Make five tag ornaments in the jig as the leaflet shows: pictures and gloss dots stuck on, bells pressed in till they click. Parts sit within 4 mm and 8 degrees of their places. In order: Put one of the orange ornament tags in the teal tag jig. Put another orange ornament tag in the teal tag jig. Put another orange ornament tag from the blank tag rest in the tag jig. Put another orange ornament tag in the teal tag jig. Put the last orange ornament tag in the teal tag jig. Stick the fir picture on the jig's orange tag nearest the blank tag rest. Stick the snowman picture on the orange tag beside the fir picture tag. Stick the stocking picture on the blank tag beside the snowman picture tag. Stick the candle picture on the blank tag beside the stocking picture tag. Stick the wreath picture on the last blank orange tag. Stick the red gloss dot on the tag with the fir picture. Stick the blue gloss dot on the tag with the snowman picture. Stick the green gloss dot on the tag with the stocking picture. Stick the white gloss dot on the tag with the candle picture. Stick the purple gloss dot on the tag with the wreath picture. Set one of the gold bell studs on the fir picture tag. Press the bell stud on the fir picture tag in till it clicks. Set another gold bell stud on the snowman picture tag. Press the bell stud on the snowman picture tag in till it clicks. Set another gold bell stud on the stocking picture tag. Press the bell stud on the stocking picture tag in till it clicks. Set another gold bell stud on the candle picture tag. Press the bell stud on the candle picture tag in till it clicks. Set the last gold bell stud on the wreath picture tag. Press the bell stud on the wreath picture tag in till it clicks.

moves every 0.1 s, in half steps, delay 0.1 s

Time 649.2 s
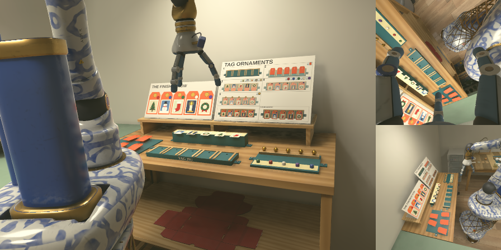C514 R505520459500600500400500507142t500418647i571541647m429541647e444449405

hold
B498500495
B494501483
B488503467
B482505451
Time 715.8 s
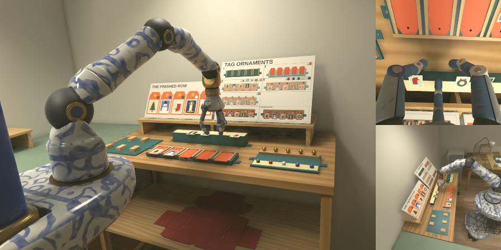C514 R531577530503600507445496583050t500467647i528516647m472517647e486483464

R578494518529504484500
R558496514522502487500
R530498508513502493500
R511500504
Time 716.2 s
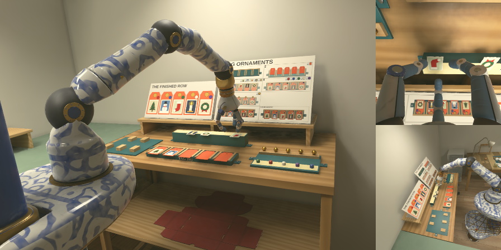C514 R547576533513596524446486583050t500467647i528516647m472517647e490485460

hold
hold
R498514502
R499530504502498502500
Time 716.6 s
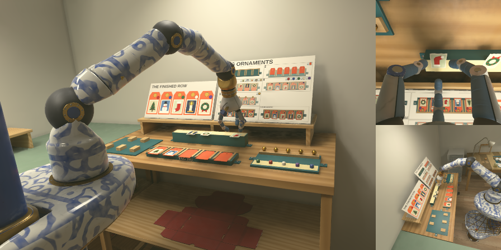C514 R547576534513596526446485583050t500467647i528516647m472517647e491486460

R501534504
R500526500
R500514500
hold
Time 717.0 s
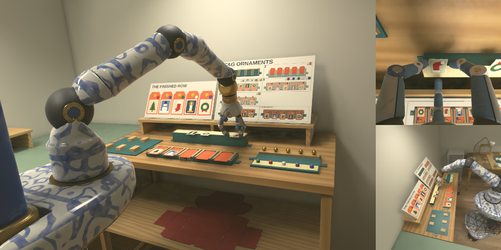C514 R547583534512596527445484582050t500467647i528516647m472517647e492489461

hold
hold
Rt500506500i495497500m505497500
Rt500512500i490494500m510494500
Rt500503499i497498499m503498499
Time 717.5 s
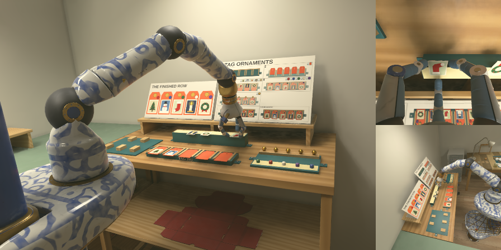C514 R547583534512596527445484582045t500470647i526515647m474515647e492489461

R498500500t500505498i494496498m506497498
Rt500506498i493495498m506496498
Ri494496499m505497499
Ri496497499m504498499
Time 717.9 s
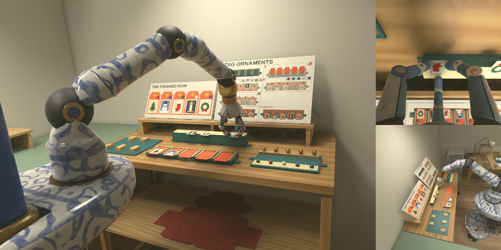C514 R547583534513596527445484582030t500476646i520512646m482511645e492489461

R500502500
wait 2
R500500500
R498494500
R495482497
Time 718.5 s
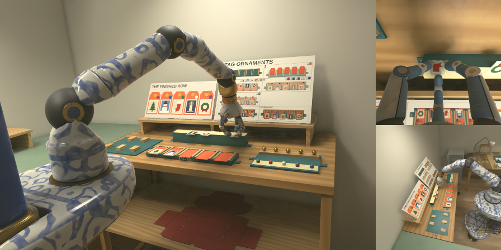C514 R547582534512596527445484582028t500476646i519513646m484510645e492488461

R479478486
R454488469t500502500i498497499m499500501
R432500457498500500500
R417506454496500501500t500502499
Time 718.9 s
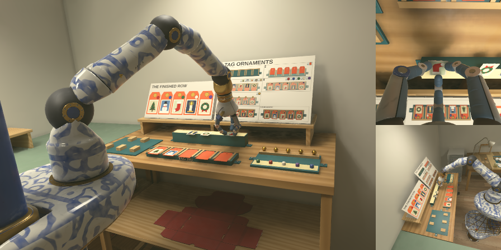C514 R538580529513596526445485582028t500476647i519513646m483510645e488478456

R411508456494500501500
R409510458493498504500
R408512460491498504500
R408512462491498504500
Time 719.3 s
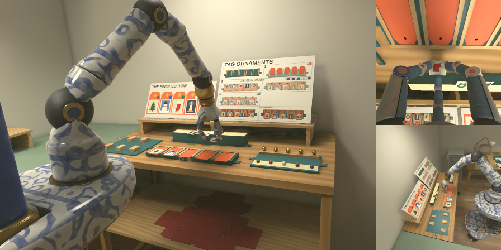C514 R519582520512597522445488583028t500476646i519513646m483510646e478467454

R408514462491498504500t500503499i497497498m501500499
R408512462493498504500
R419510466492498502500
R435508473492498502500
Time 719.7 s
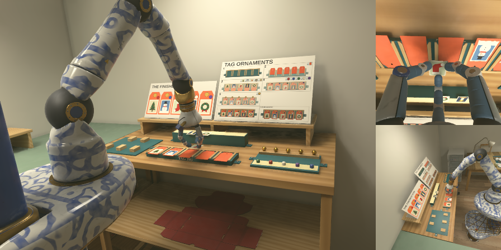C514 R499585511510598517444491582027t500476646i518513646m484509645e469461455

R457506482
Ri498497499m499500500
Rt500502499i499497499
R500500502
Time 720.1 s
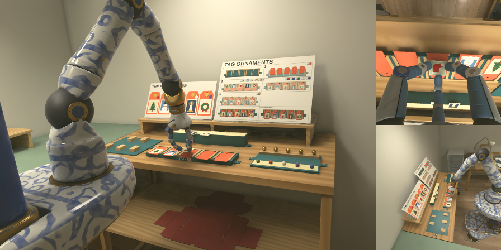C514 R494586509509598515444493582028t500476646i518513646m483510645e466459455

hold
hold
R502516500498496502500
R502530502497492505500
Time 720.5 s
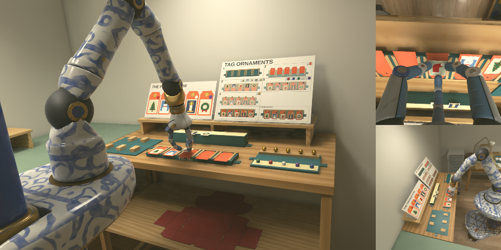C514 R494587509509599515443493582028t500476646i519513646m483510645e467460456

R505524505486494509500
R505510505474498514500
R504504507466498515500
R504506507466500515500
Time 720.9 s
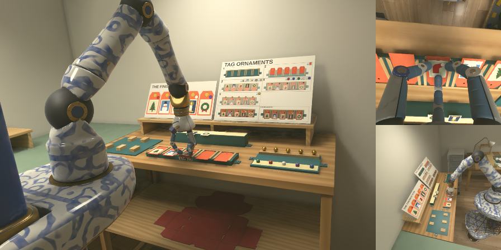C514 R495590510499600499441500580028t500476646i519513645m483510645e472467461

R503510505476500511500
R501514504485500507500
R500510500493500504500i497496499
R500508500t500504499
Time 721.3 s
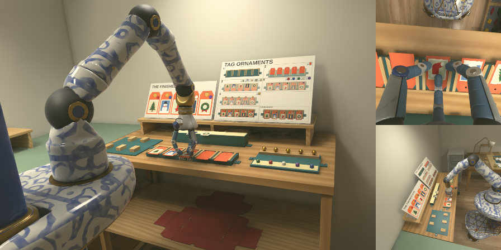C514 R495591511493599487440507580027t500475646i519514646m487508642e475473466

Rt500505499i496495499m497501503
hold
hold
R500508498t500501499i500497499m494504503
R499506496t500495500i506501500m488507504
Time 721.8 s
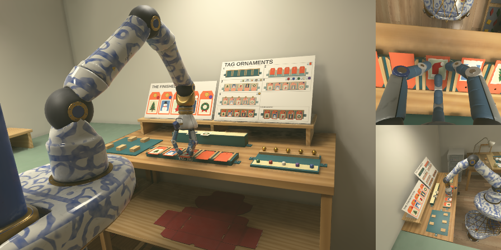C514 R495591511493599486440507580027t500475647i519513646m487508643e475473466

R499506494t500492500i510503500m484509504
R496504493t500491501i511504501m483510505
R496504491t500491501i510504501m481511505
R496506491t500492501i508504501m482511505
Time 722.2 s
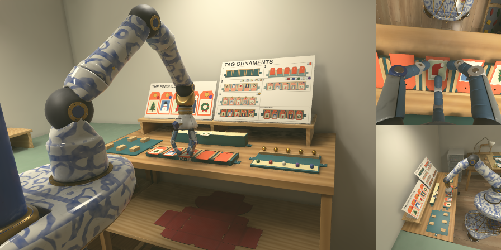C514 R494591510493599487440507580041t500468646i527515646m480511643e474472465

R496508491t500498500i502501500m482510505
R496508493t500501500i499500500m483510505
Rm484509505
R499510496m485509505
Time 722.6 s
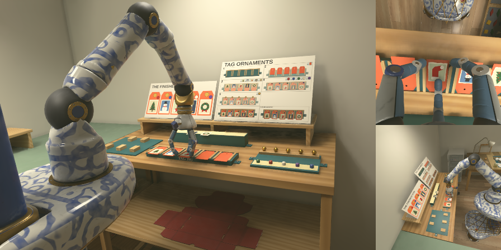C514 R494590508493599487440506580052t500465647i531518647m473516644e474471464

Rt500501500m485509505
Rm485509505
R500508500t500501500i498499500m493504504
R500488502t500506498i493496498m503498500
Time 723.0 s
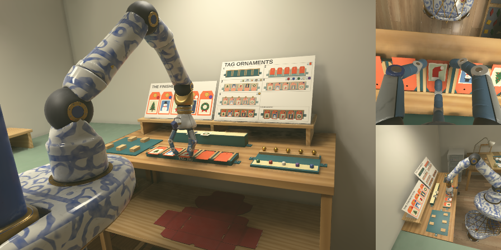C514 R494590508493599488440506580052t500466647i530517647m471517645e474470464

R500466510t500514496i483490494m515491496
R505456544t500499500i501500500m501499499
R510460576m497502501
R514470595
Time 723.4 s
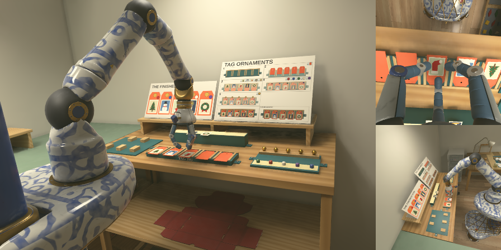C514 R494583514493599486440507580038t500472645i522513645m477513645e473471466

R513474601502500500500
R512480594511502494500
R510486586520504490500
R508490578528504486500
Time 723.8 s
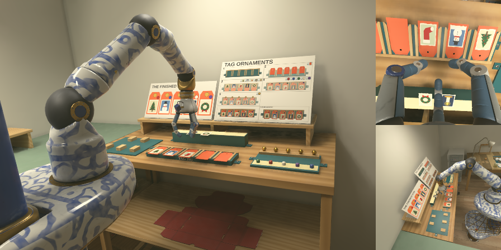C514 R497578535495599490441505581050t500467646i528516646m472516646e472479474

R509492572533504483500
R508494568535506482500
R508494566535506482500
R508494558532504485500
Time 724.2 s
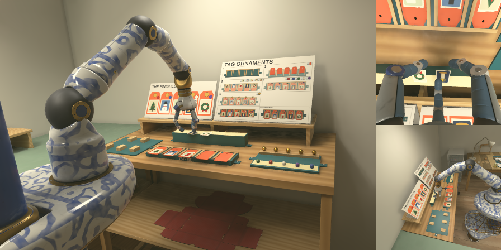C514 R499577551506599512444493583050t500467646i529516646m472516646e469477475

R507496541524504489500
R503496522
R500498508505500497500
hold
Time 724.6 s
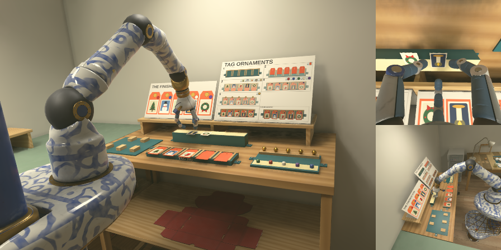C514 R500576559513596525446486583050t500467646i529516646m472516646e467477476

R502500498
R502504498
R502518498
R502532498500502502500
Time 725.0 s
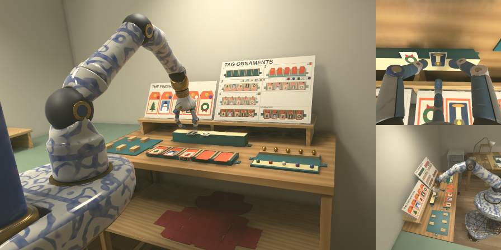C514 R501577559514596526445485582050t500467646i529516646m472516646e467477476

R502534498
R502528500
R500514500
hold
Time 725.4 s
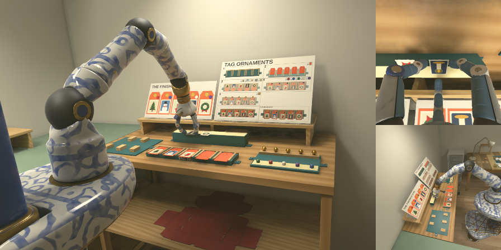C514 R501583558513596526446485583050t500467646i529516646m472516646e469480477

hold
Rt500502500i498499500m502499500
Rt500508500i493497500m507496500
Rt500511500i490495500m510494500
Rt500501500i499500500m501499500
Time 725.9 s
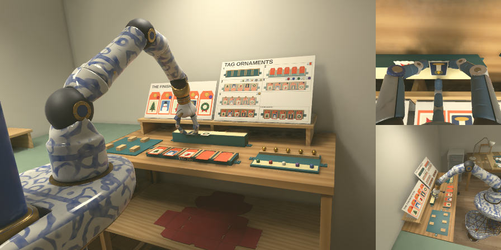C514 R501583558513596526446485583042t500471646i525515646m476514647e468480477

R500502500t500505499i494495498m506497498
Rt500505499i493495498m505497498
Rt500505499
Ri496496499
